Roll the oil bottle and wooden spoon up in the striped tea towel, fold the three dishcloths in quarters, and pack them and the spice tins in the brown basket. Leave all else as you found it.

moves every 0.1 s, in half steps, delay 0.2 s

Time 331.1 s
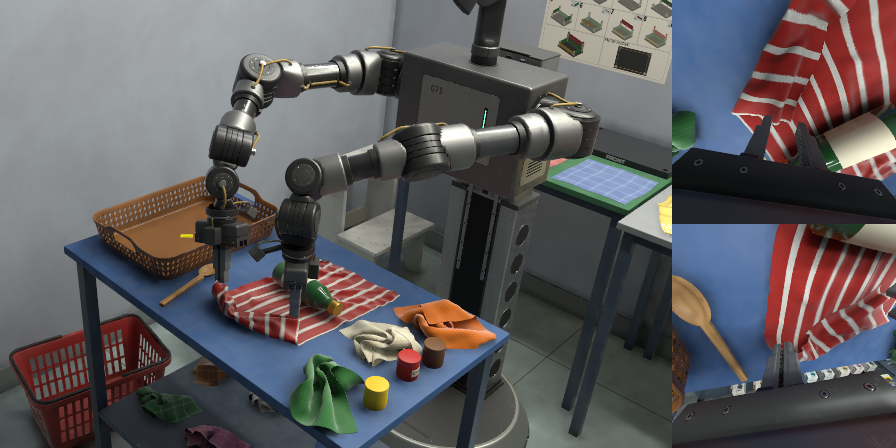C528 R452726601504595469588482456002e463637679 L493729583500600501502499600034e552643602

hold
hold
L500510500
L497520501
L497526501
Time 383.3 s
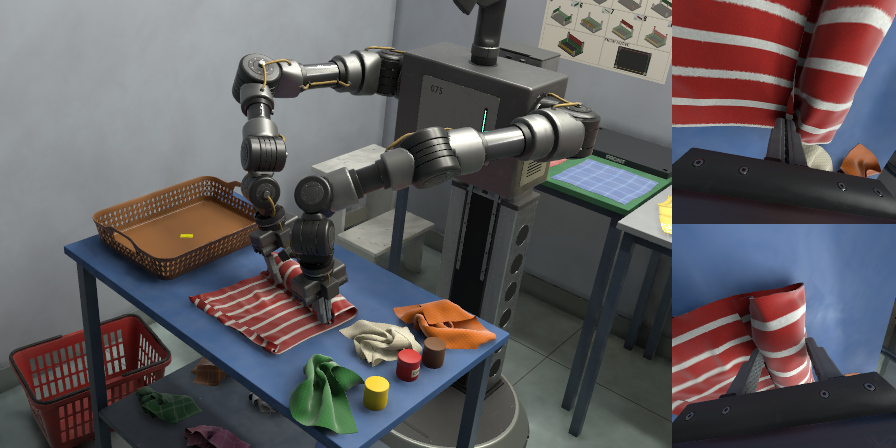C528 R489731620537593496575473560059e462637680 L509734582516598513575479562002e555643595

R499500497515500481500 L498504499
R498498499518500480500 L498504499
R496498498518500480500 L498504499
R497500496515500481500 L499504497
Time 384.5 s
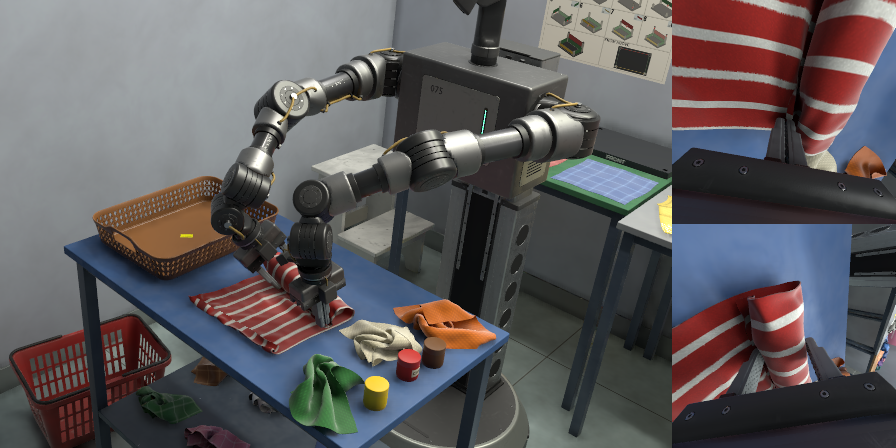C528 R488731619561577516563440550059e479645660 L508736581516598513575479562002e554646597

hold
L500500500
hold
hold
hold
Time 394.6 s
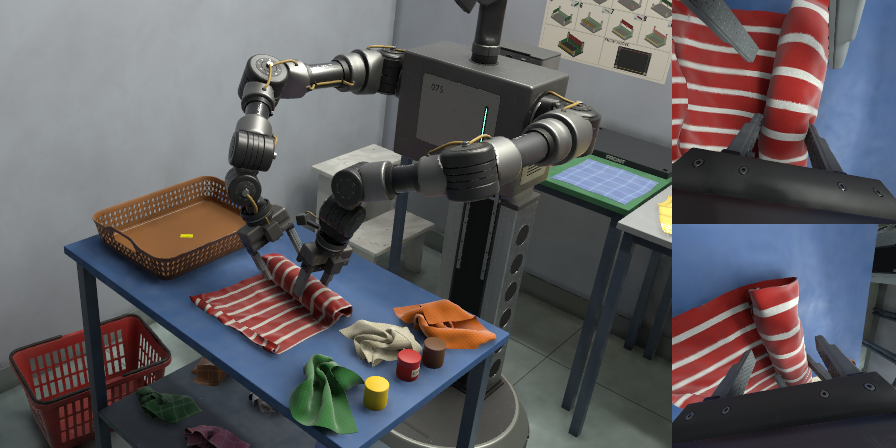C528 R486723617543590501573464558084e466635674 L500731604475596514577512562059e571640573

R505486503488500514500 L504504502514500483500
R504492505490500515500e486482526 L505504503514500483500
R506496506488500514500e489482524 L505504503512500482500
R509498505488500514500e491488520 L504504505512500482500
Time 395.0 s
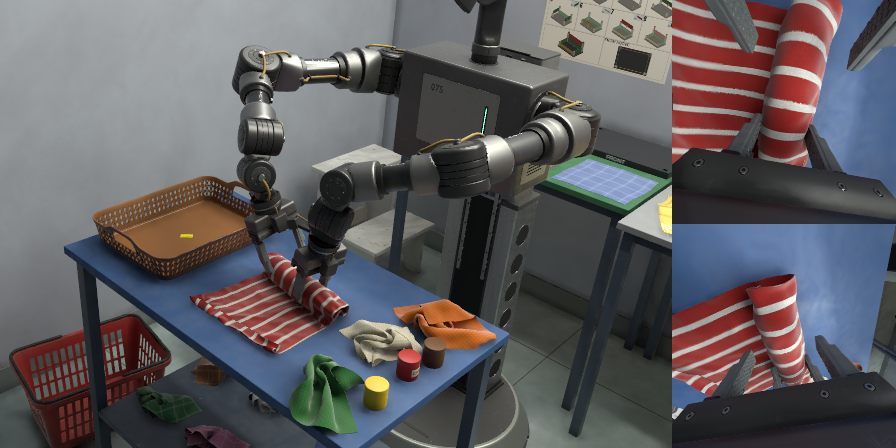C528 R487720618533594493576478561084e462632681 L500731603485597522578498563059e568641577

R508498506488500514500e489496521 L504504505515500481500
R508500506490500515500 L504504505515502481500
R508500506488500514500 L504504505514502483500
R508500506488500514500 L506504506514500483500
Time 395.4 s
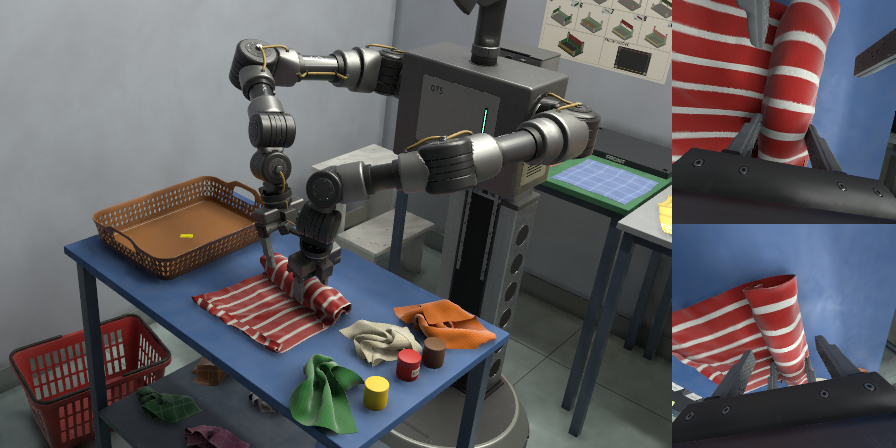C528 R488720619522596484578492562084e460630686 L501731604498595532576481562059e562642583

R508500506488500514500 L506504506514500483500e466522563
R508500506489500517500 L504504505514500483500e469524563
R508500506489500517500 L502504505513500484500e480526550
R509500505488500514500 L502502505513500484500e490514522
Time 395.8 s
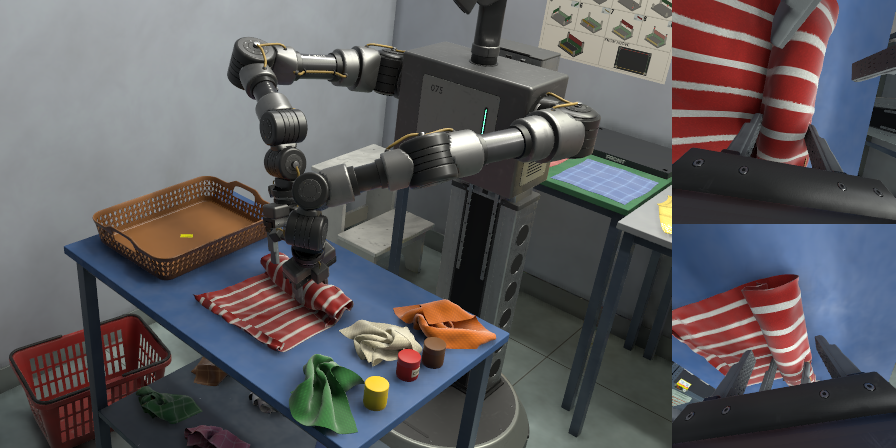C528 R490720621511596476578507562084e458629689 L502731604510591541573465559059e555645595

R507502504489500512500 L504502505508500489500e504494493
R505502503494500508500 L506502506
R504500502 L504500502503500499500
hold
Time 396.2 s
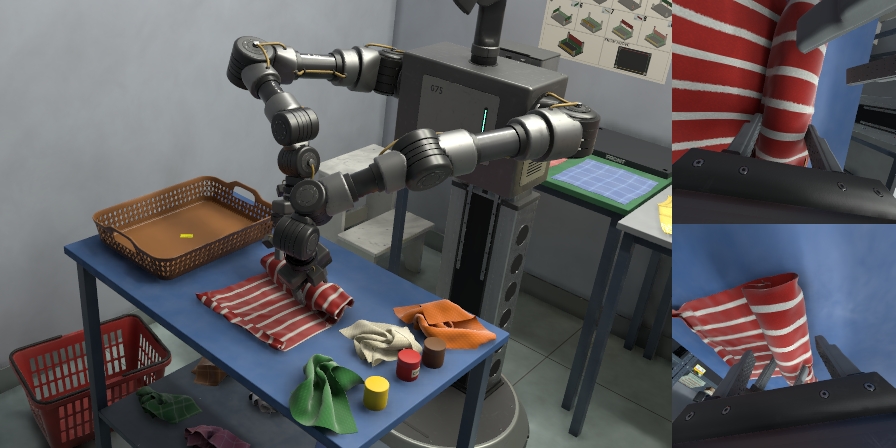C528 R491720622501595468577520561084e458629690 L502731605518586547569455556059e552647601

hold
hold
hold
hold
hold
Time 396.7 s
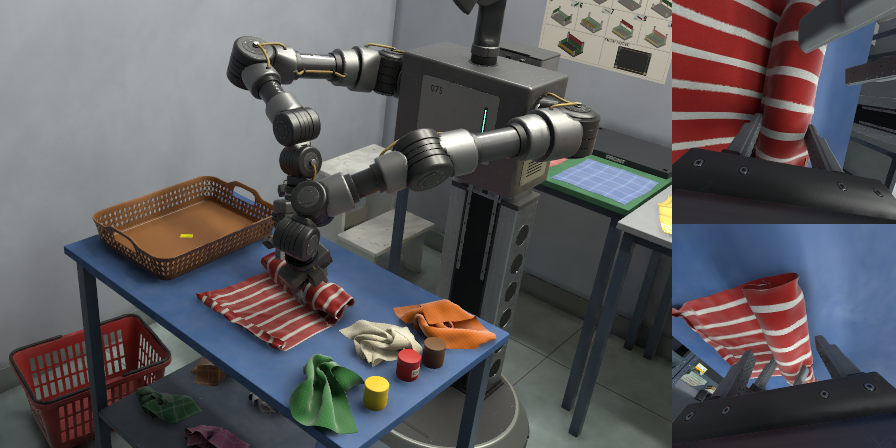C528 R492720622501595467577520561084e458629690 L502731605518586548569454556059e553646600

R500512500499500502500
R502524501498500504500
R502528501497500505500
R502526501497498505500
R501516503
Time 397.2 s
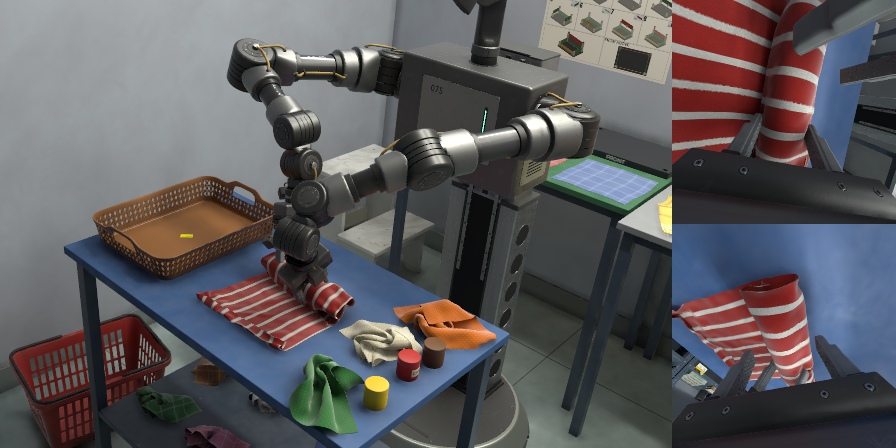C528 R492723622500594467576522561084e458631689 L502731605518586548569454556059e553646600

hold
R500500500
hold
hold
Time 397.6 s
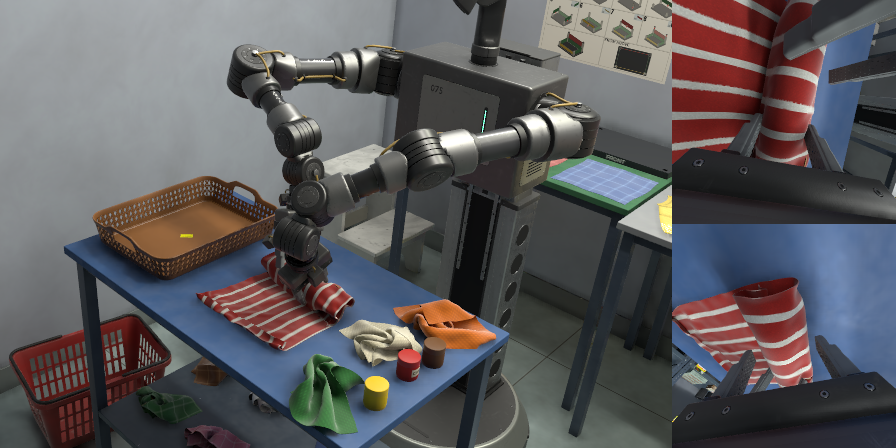C528 R492726622498594466575524561084e458634689 L502731605518586548569454556059e553646600

R500502500
R498506499
R499510497498502499500
R499512497
R498512499
R498510499
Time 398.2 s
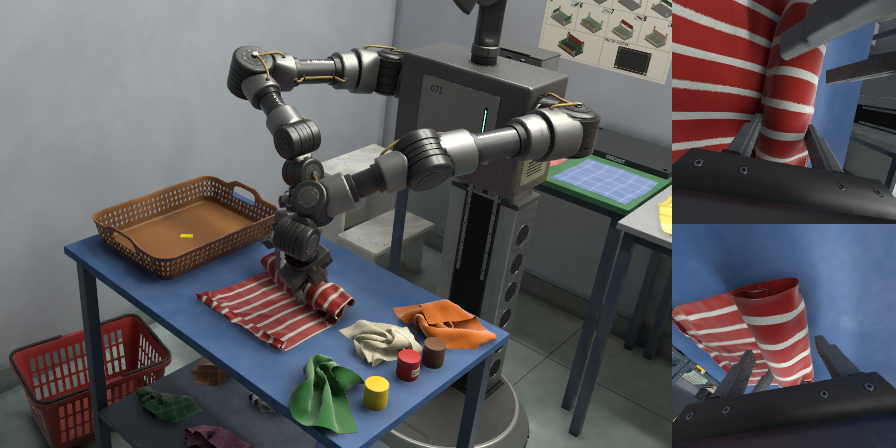C528 R492728622498594465576524561084e458635688 L502731605518586548569454556059e553647600

R499510497
R499510497
R501508498
hold
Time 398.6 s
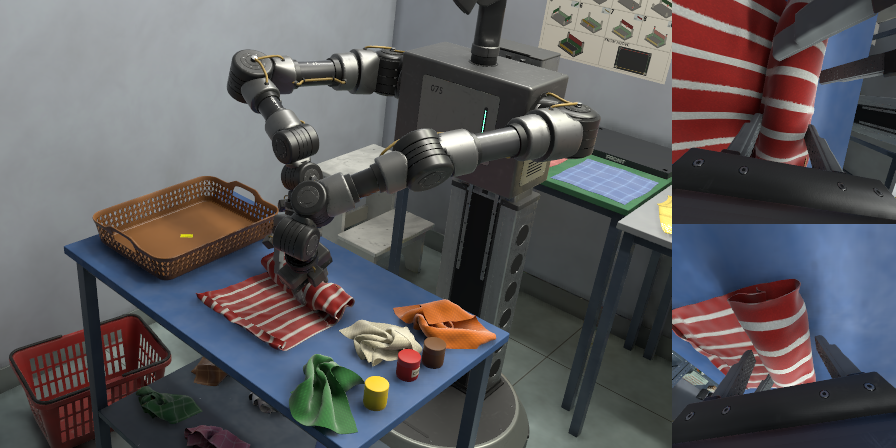C528 R491730621498594465576524560084e458637688 L502731605518586548569454556059e553646600

R500500500
hold
R500498500500500500460
R500500500500500500460
R502500501500500500460e503490495
Re502492496
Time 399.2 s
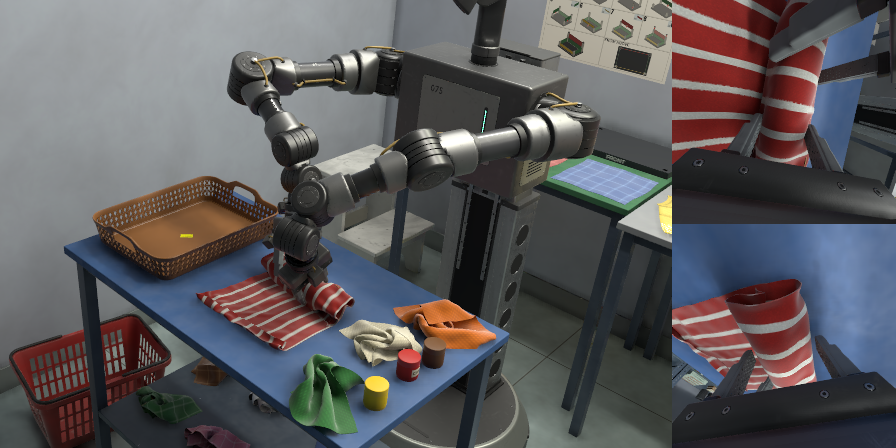C528 R491731621498594465576524561084e458638688 L502731605518586548569454556059e553647600

R502498501500500500490 L502500501
R496498495499500502490
R493500492499500502490 L496502495
R495498493499500502490
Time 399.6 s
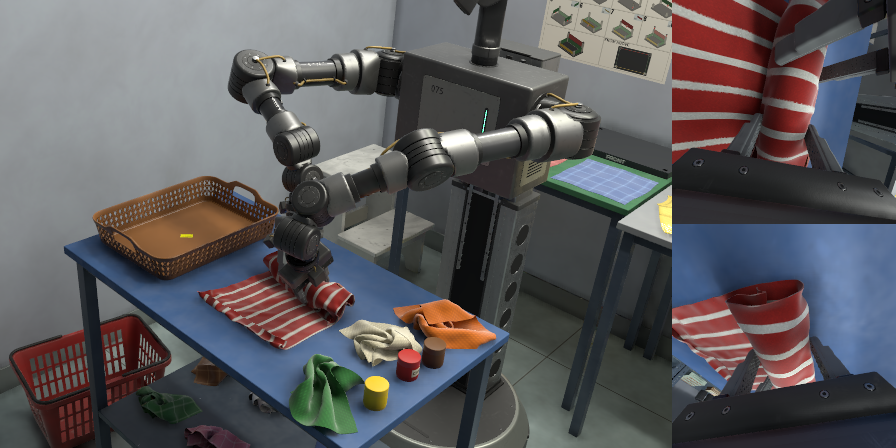C528 R492731622498594465576524561070e458637688 L503731606519586548570454555059e553647600

hold
hold
hold
hold
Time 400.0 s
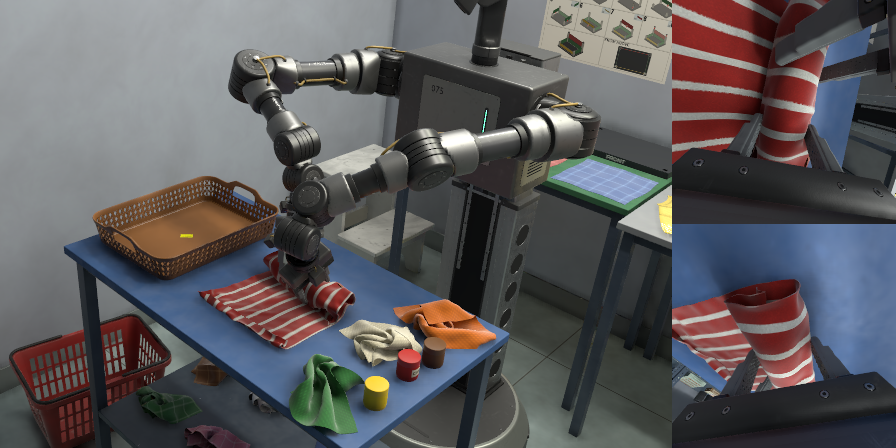C528 R492731622499594466576523561069e458637688 L503731606519585549570453555059e553647600

hold
hold
hold
hold
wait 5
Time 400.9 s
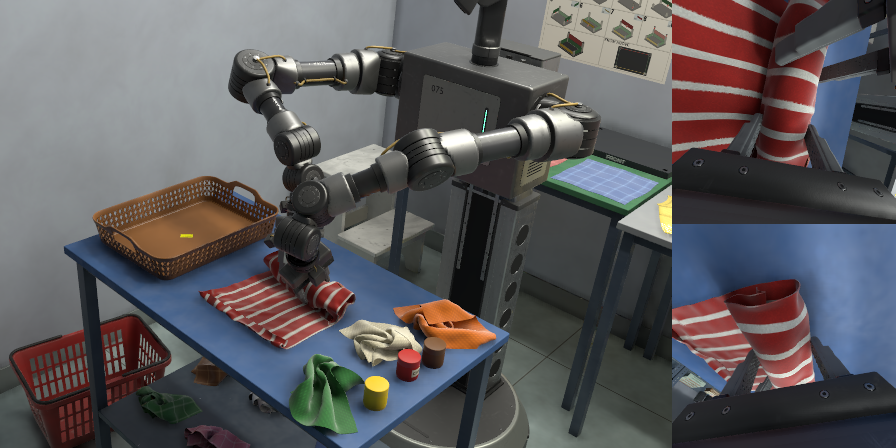C528 R492731622499594466576523561069e458637688 L503731606519585549570453555059e553647600

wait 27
L495500493498498499510
L494500494
hold
hold
L500500500500498500500
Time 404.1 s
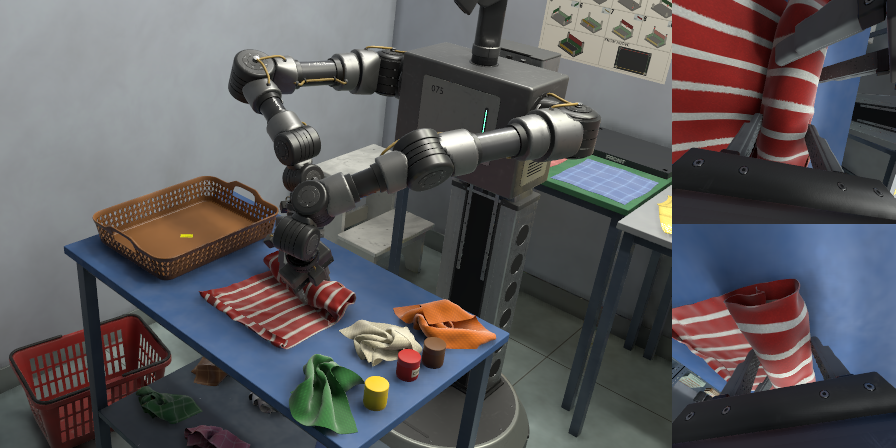C528 R492731622498594466576523561070e458637688 L503731606519585548569453555066e553647600

hold
hold
hold
hold
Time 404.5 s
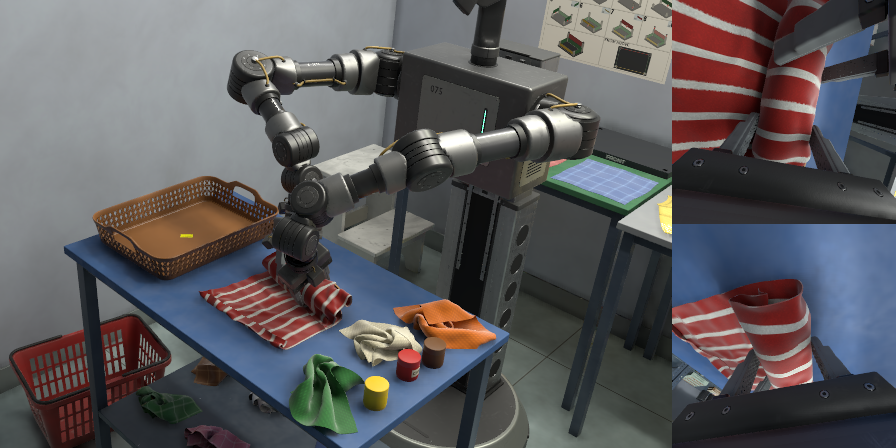C528 R491731621498594465576524560070e458637687 L502731605519586548569453556070e553647600

hold
L502500501
R500498500
hold
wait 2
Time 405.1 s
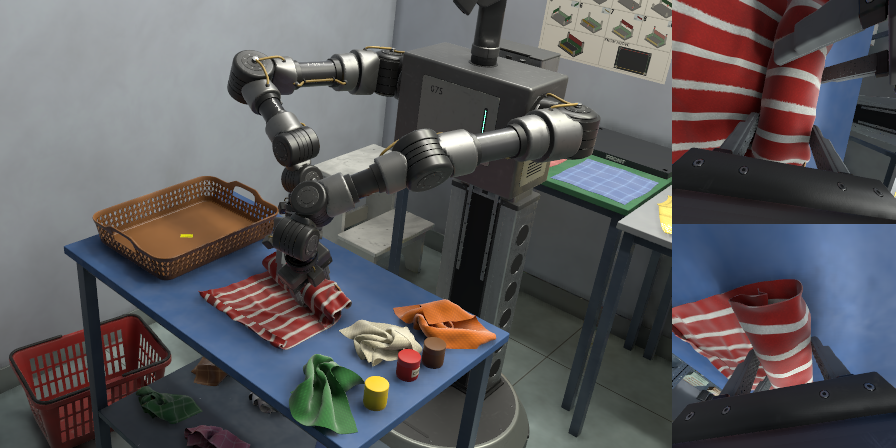C528 R491731621498594465576524560070e458637687 L502731605519586548569453556069e553647600

hold
hold
hold
hold
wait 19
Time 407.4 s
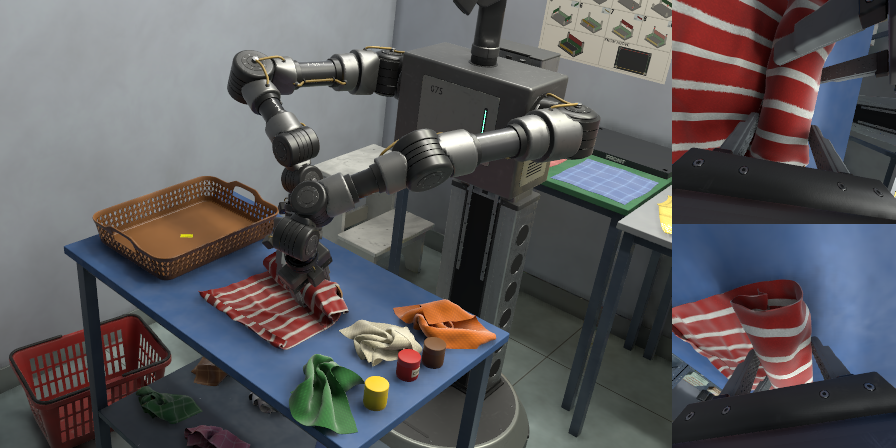C528 R491731621498594465576524560070e458637688 L502731605519586548569453556069e553647600

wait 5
L502492501497500505500
L502484501493500510500
L501478498488500514500
L499476497485502519500
L499472497483502523500
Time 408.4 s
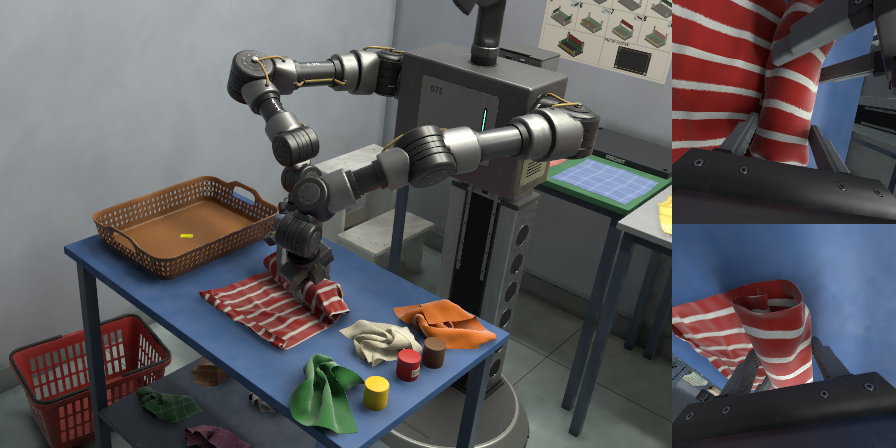C528 R491731621498594465576524561070e458637688 L502730605516587546570457557070e554643597

L498472499481500522500
L498482499488500514500
L498492499
hold
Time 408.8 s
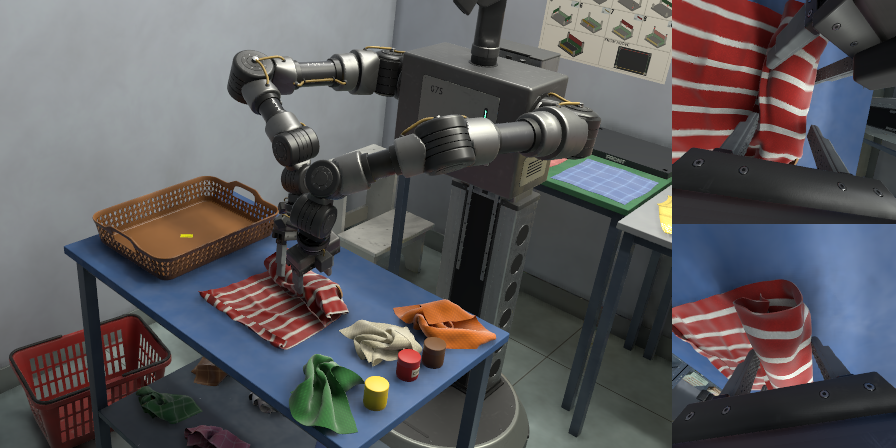C528 R491731621498594465576524560070e458637688 L502724605502594534576476561069e561632586

hold
R501498503506498492500 L501494503496500507511
R503498504514496483500 L503488504491498513500
R504498505518496480500 L504484505487498516500
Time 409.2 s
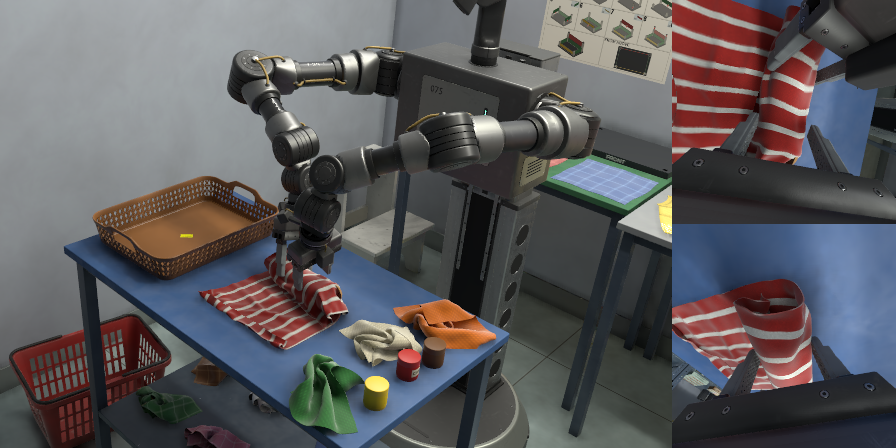C528 R491731621498594465576524560070e458637688 L502723605500594533576479561069e562631585

R506496506518498480500 L505484507487500516500
R507496504516498479500 L505484507490500515500
R505496503515498481500 L507488508490500515500e520474484
R504498505515498481500 L509492509488500514500e515478490
